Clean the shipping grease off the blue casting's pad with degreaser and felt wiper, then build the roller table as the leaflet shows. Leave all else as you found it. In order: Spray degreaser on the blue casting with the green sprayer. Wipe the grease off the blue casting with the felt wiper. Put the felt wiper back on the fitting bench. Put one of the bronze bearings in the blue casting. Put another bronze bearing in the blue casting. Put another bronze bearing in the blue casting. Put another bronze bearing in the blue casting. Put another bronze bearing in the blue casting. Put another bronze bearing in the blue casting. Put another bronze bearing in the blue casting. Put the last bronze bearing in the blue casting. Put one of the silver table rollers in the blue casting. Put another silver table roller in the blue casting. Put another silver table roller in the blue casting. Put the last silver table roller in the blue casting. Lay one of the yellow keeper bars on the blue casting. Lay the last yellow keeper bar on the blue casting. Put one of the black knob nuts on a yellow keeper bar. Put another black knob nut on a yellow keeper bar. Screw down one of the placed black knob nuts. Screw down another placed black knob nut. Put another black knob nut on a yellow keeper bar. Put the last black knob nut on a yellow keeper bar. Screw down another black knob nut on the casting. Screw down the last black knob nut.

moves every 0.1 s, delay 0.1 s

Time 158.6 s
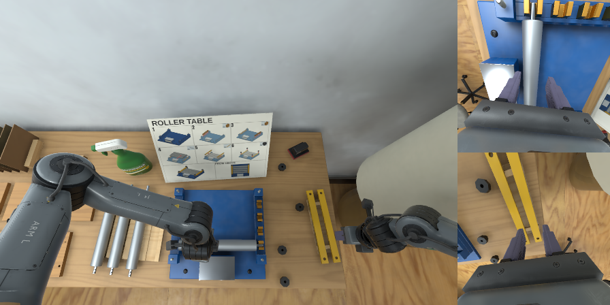C569 R601706252500600500600500500037e647585220 L483712247501600500518499598052e421613276 E500569

L475499505500518500500
L473500505500518501500
L473500505500518500500
L473500506500518500500e470489492
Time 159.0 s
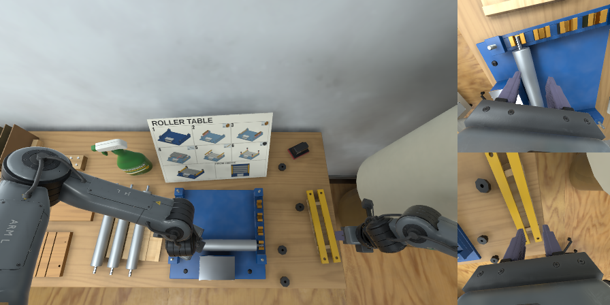C568 R598703256500600500600500500037e644582224 L469708252501600500545500589052e410604280 E500569

L471500506500518500500e468492487
L471500505500518500500e467494483
L471500505500518500500e467495480
L472500505500518500500e468495478
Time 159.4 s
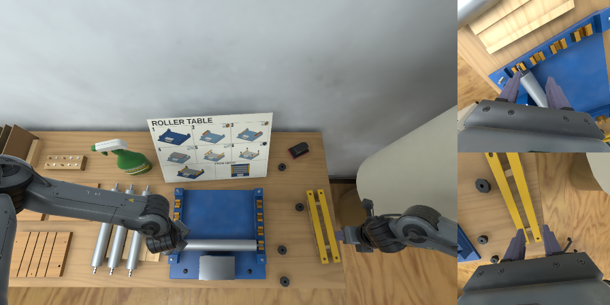C569 R601706252500600500600500500037e647585220 L458711252501600500570500571052e395602269 E500569

L472500505500519500500e470493479
L472500506500519500500e474491481
L472500506500518500500e474492478
L472500506500518500500e476492478
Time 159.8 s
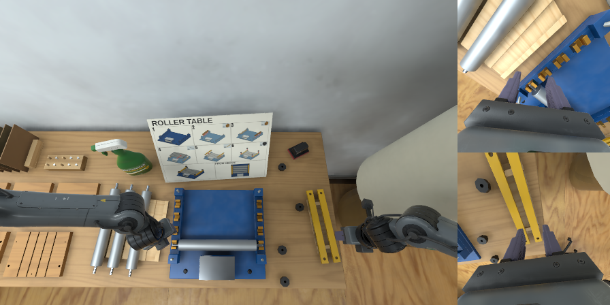C569 R596702252500600500600500501037e643581221 L443707253500600500585500553052e381595261 E500569

L471501505500518500500
L472500506501518500500e481490480
L474500506501518500500e482492479
L476500504500519500500e486492483
